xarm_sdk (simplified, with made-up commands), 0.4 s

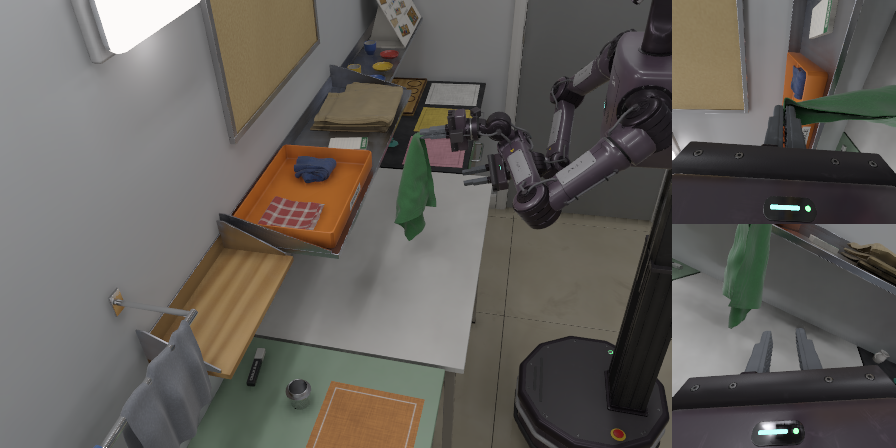R 498 -77 277, 97 15 -22, 23 -87 44, 28. L 616 40 489, 99 7 -14, -14 -1 -99, 2. Base. Camera 362 1566 1324, 27 -76 -59, -96 -28 -8
right.set_servo_cartesian([498.2, -76.7, 277.3, 116.0, -60.6, 75.6])
right.set_gripper_position(217)
left.set_servo_cartesian([615.9, 40.4, 489.3, -98.1, 0.2, -85.8])
left.set_gripper_position(14)
base.move(0.0, 0.0, 0.0)

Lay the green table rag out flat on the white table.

right.set_servo_cartesian([504.0, -46.1, 269.2, 121.3, -69.9, 64.4])
left.set_servo_cartesian([625.2, 32.1, 490.4, -97.8, 0.3, -80.3])
left.set_gripper_position(0)
base.move(0.1, 0.0, 0.0)
